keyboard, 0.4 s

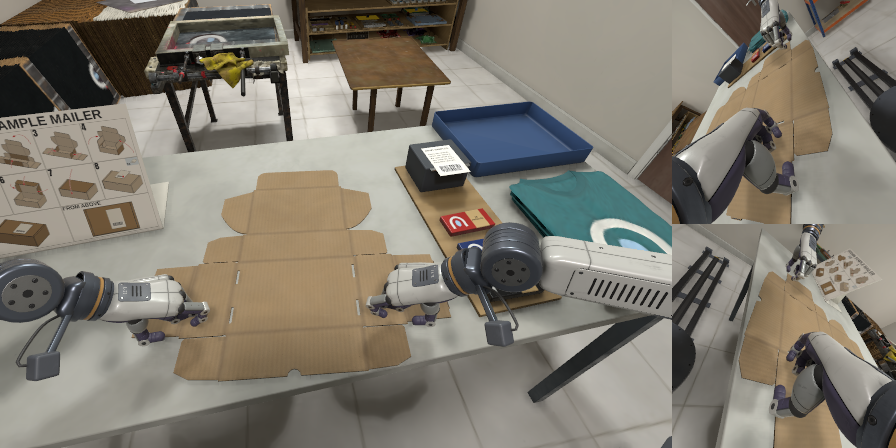R 109 527 277, -8 100 2, -98 -8 18, 26, tips 16 19 107, 16 75 108, 6 44 75, -10 40 66, -22 39 60. L -263 527 256, 8 100 3, -91 9 -40, 26, tips 16 -18 107, 16 -75 108, 6 -44 75, -10 -40 67, -21 -39 59. Base. Head -12 46. Camera 552, 0 72 69, 100 0 0

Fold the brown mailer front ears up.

R> f12 s3 L> d3 f12 s3
